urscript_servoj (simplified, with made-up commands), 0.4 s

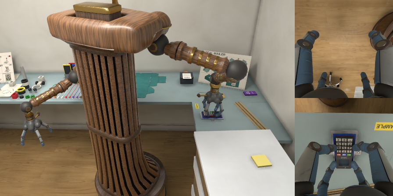R joints 87 81 -128 115 63 -60 54, 436 -489 820, 0 0 -100, 96 -26 0, 71, tips 0 -44 179, 47 3 178, 2 46 179, -47 -2 179. L joints 88 35 85 75 -35 -80 -1, -334 621 663, 0 0 -100, 96 -27 0, 195, tips 0 110 179, 110 0 179, 0 -110 179, -110 0 179. Torso joints 437. Base. Camera -1053 -931 1866, 70 48 -52, 54 -84 -4
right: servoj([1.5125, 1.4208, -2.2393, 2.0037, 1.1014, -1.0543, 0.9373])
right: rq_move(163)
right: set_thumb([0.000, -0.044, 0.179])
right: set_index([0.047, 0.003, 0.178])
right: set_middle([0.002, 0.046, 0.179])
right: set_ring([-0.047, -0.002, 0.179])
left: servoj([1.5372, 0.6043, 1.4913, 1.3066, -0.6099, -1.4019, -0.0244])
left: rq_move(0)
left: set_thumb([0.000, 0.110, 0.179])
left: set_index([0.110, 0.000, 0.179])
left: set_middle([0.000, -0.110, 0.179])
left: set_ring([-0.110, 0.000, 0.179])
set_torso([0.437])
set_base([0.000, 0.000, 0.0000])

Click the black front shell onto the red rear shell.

right: servoj([1.5093, 1.4168, -2.2393, 1.9942, 1.1052, -1.0527, 0.9314])
right: rq_move(166)
right: set_thumb([0.000, -0.045, 0.179])
right: set_index([0.047, 0.000, 0.178])
right: set_middle([0.000, 0.045, 0.179])
right: set_ring([-0.046, 0.000, 0.179])
set_base([0.000, 0.000, 0.0002])
